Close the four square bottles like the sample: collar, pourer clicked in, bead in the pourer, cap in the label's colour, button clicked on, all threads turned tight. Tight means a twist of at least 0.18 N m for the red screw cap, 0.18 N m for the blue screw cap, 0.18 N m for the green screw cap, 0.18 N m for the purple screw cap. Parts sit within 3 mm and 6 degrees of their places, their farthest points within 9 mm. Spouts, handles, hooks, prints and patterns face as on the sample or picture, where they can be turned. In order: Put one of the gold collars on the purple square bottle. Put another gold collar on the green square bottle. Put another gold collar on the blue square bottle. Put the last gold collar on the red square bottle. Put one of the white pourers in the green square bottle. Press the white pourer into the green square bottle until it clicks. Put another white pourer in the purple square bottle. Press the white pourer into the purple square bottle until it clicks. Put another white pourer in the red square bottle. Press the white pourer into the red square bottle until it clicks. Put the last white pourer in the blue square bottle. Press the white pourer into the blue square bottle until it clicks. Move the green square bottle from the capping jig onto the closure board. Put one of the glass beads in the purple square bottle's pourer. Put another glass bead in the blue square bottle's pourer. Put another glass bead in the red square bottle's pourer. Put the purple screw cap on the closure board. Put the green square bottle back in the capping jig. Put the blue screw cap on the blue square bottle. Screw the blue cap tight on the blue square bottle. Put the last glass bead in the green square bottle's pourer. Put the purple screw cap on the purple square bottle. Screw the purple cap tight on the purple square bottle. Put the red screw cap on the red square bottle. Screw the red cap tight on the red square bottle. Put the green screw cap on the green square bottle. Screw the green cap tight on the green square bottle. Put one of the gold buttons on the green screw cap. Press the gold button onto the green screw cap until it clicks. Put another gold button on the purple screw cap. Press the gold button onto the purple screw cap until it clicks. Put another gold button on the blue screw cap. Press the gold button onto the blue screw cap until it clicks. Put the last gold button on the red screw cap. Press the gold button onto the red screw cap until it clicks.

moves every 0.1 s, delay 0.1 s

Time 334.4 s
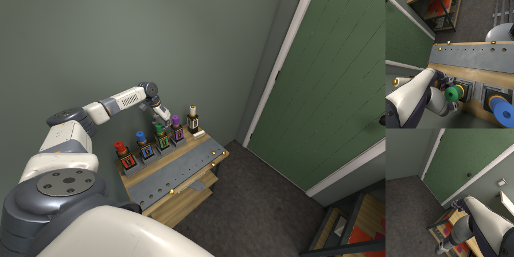C544 R645594250500600500553500585096t515488623i521606624m504606625r487607622l472604602e599490181 L451635395463593507409463516035t515480624i524429626m506430625r490457556l478458551e404575331 E532544

L499500499500525500500
L499500499500524501500t502475493i498514496m500513495
L499500498500524501500t502472492i498515496m499515494
L499501498500524501500t502471491i498516496m499516494
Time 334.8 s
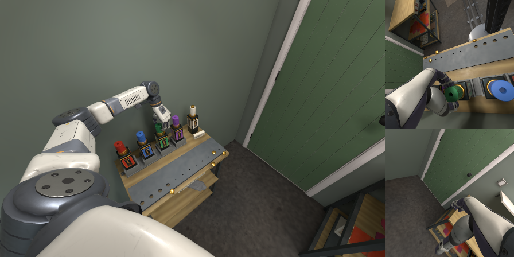C544 R645594250500600500553500585096t515488623i521606624m504606625r487607622l472604602e599490181 L451635395468593519420463547035t516480624i524430625m506430625r490457556l478458551e407576332 E532544

L499501499501525501500
L498500499501525501500
L498500499500524500500
L498500500500524500500
